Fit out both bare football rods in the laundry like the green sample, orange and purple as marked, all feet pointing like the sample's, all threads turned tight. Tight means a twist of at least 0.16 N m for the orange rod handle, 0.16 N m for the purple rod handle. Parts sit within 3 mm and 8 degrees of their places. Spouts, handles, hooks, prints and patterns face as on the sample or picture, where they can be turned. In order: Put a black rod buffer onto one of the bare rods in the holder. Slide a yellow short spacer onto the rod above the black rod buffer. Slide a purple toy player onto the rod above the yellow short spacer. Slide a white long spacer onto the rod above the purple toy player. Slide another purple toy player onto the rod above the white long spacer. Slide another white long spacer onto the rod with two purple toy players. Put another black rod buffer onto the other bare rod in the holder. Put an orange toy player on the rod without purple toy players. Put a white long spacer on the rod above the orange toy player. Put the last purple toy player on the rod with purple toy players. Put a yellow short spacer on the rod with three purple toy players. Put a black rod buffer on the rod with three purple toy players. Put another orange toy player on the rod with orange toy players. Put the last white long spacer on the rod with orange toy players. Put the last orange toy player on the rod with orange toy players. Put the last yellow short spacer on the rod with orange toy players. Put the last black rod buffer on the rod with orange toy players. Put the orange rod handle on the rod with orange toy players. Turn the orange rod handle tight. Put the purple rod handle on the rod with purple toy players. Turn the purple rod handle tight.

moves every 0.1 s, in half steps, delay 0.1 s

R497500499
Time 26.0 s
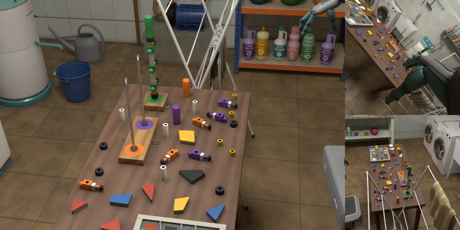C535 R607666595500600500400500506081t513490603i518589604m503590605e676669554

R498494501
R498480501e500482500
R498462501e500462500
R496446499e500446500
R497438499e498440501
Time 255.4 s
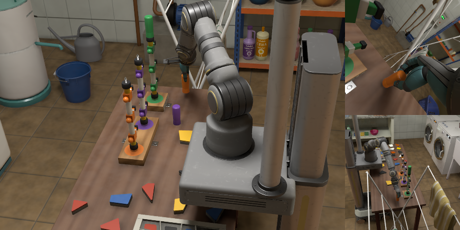C535 R500737654501600500504499600021t512524604i521557605m505557605e511639572

R464414409500480494500e511416418
R459416406498478494500e516424415
R458416409498478494500e529432415
R456414411499476496500e540440416
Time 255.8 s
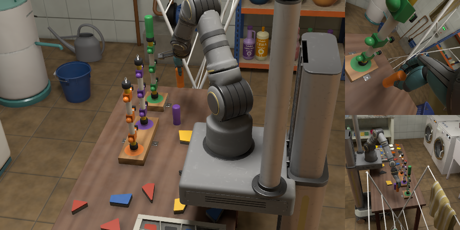C535 R494720637505600501490499599021t512524604i520557605m505557605e515622554

R455412414499474496500
R454412416499472498500
R452412417499472498500
R451414413499470498500
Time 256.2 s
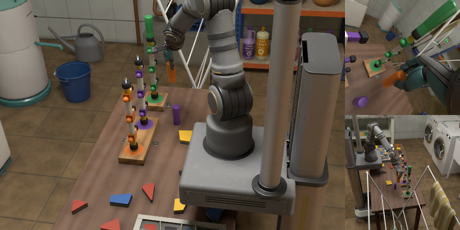C535 R486704622506600503474499597021t512524604i520557605m505557605e522613539

R450416411499466498500
R451422407497464499500
R451424407498462501500
R449426403498460501500
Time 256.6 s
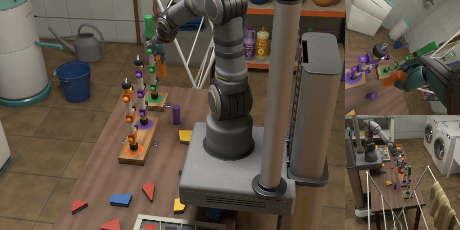C535 R478690606506600504454499589021t512524604i520557605m505557605e527610522

R450428405498456501500
R449432407496454501500
R450436411496454501500
R450438417495454504500
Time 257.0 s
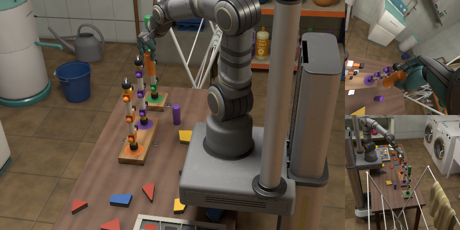C535 R470678589505600505432500574021t512524604i520557605m505557605e533611510

R451440421495454504500
R451442426495454504500
R452446431494456502500
R452450438494458502500
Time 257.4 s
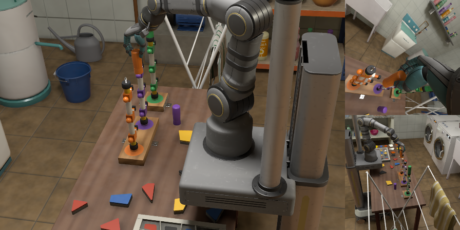C535 R461667575502600504415500552021t512524604i520557605m505557605e539612507

R457456445494460502500
R465466457496468501500
R476476470496476501500
R487488485
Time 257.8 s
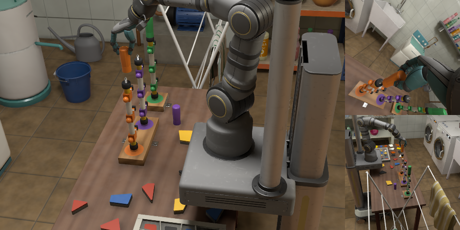C535 R455661567501600501406500534021t512524604i520557605m505557605e539612509

R494494494
hold
hold
R499500503
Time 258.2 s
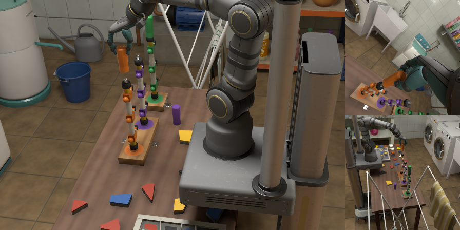C535 R454660566501600501405500532021t512524604i520557605m505557605e539612510

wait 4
R499500503
hold
hold
R500520506
R501536508498500501500
R501544508
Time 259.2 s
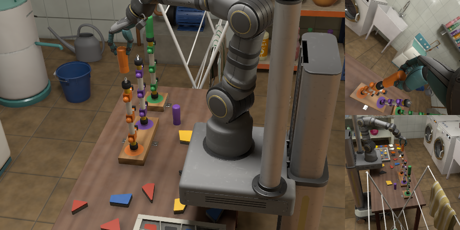C535 R454663567500600500405500532021t512524604i520557605m505557605e539611510

R500538506
R499532504
R501528502
R498518501
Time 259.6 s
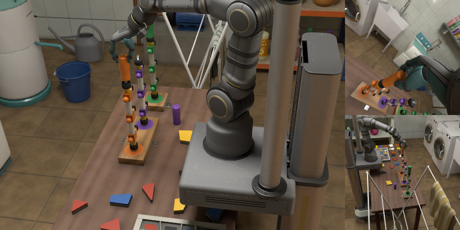C535 R455669567500600500405500532021t512524604i520557605m505557605e539611511

hold
hold
hold
R499506503500508500500t504533484i497481493
R499506503500516500500
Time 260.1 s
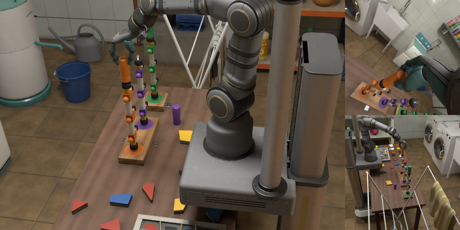C535 R455670567500600500405500533021t513523604i521557605m504556605e539611511

R499506503500528500500
R499506503499540498500
R499504503499560498500t504534483m500483492e484508457
R498504501499582498500m500483493
